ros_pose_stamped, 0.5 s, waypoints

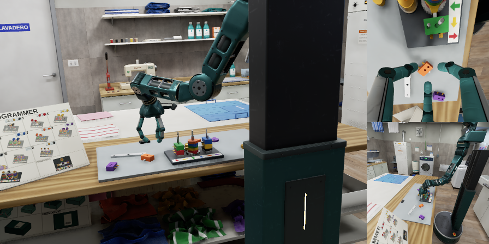R 448 261 107, 0 -1 -100, -81 58 0, 49, tips 0 -33 152, 28 16 153, -28 16 152. Base. Camera -816 482 473, 94 -26 -23, -28 -96 -5
pose: {position: {x: 0.4478, y: 0.2608, z: 0.1068}, orientation: {x: 0.456, y: -0.890, z: 0.004, w: 0.004}}
gripper: {position: 0.0486}
thumb: {thumb_x: 0.0000, thumb_y: -0.0327, thumb_z: 0.1524}
index: {index_x: 0.0284, index_y: 0.0164, index_z: 0.1526}
middle: {middle_x: -0.0279, middle_y: 0.0161, middle_z: 0.1524}
base: {forward: 0.0000, left: 0.0000, turn_left: 0.000}

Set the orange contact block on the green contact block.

pose: {position: {x: 0.4529, y: 0.2905, z: 0.0570}, orientation: {x: 0.484, y: -0.875, z: 0.001, w: -0.003}}
gripper: {position: 0.0490}
thumb: {thumb_x: 0.0000, thumb_y: -0.0330, thumb_z: 0.1525}
index: {index_x: 0.0283, index_y: 0.0163, index_z: 0.1526}
middle: {middle_x: -0.0280, middle_y: 0.0168, middle_z: 0.1525}
